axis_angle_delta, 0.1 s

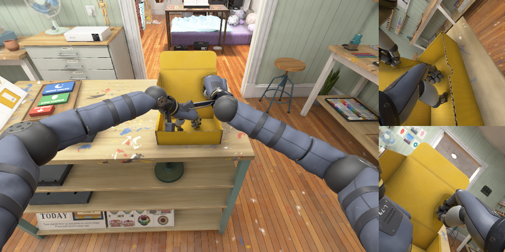R 725 -77 143, 67 6 -74, 74 5 67, 0, tips 13 40 123, 22 49 125, 4 50 125, -13 51 122, -27 53 109. L 660 -2 17, 25 4 -97, -30 95 -3, 40, tips 13 -25 123, 19 -83 125, 4 -76 125, -12 -79 122, -27 -81 109. Base. Head -1 42. Camera 129 -2 504, 75 -1 -66, -2 -100 0

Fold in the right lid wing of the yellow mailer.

right position: 0.4 0.0 -0.3; rotation: -0.08 1.00 -0.03 0.2; thumb: 0.1 0.3 -0.1; index: 0.0 0.1 0.0; middle: 0.0 0.0 0.0; ring: 0.0 0.0 0.0; little: 0.0 0.0 0.0
left position: 0.0 0.6 -2.1; rotation: 0.84 0.54 0.07 2.3; gripper: 4.2; thumb: 0.2 0.6 0.1; index: 0.1 0.7 0.0; middle: 0.0 -0.1 0.0; ring: 0.0 0.0 0.0; little: 0.0 0.0 0.0
base: 0.0 0.0 0.0
